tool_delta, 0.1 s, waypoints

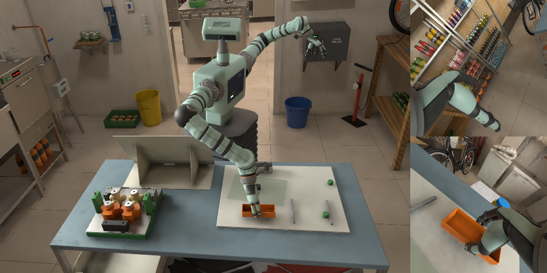R 128 953 964, 22 97 9, -12 12 -98, 41, tips 13 13 104, 20 66 105, 5 67 105. L 577 673 1873, 0 100 0, -86 0 51, 81, tips 13 10 103, 18 -89 104, 3 -89 105. Base. Camera 1003, -5 53 85, 100 9 0

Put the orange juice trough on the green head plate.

R502499492499499501485t502527492i499486497m499485496 L500501500500500500500t500500500 B501500500
